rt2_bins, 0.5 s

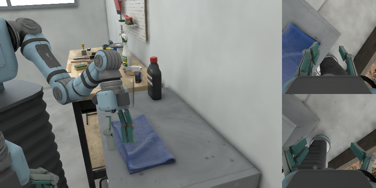R 553 -212 1077, 0 0 -100, 0 -100 0, 120. L 529 100 1032, 27 -27 -92, -13 -96 25, 61. Camera 835 -284 1391, -47 79 -41, 87 49 -5

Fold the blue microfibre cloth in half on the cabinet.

0 128 128 128 128 128 128 0 118 85 149 90 112 116 107
